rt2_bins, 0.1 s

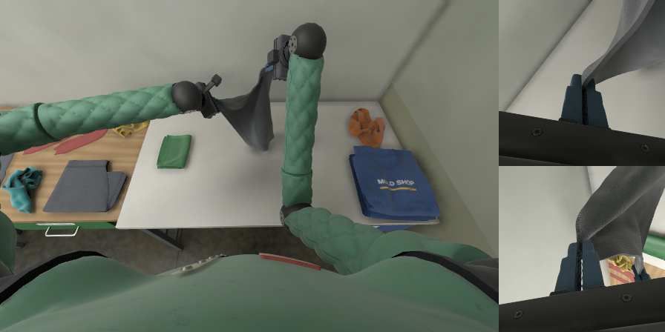R 771 -64 1269, 63 35 -69, -74 1 -67, 4. L 742 129 1144, 68 -26 -69, -71 -47 -52, 3. Base. Head 0 58. Camera 133 4 1674, 52 0 -85, 0 -100 0

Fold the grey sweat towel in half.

0 133 131 128 132 128 131 240 134 137 137 138 128 124 252 128 128 128 128 128
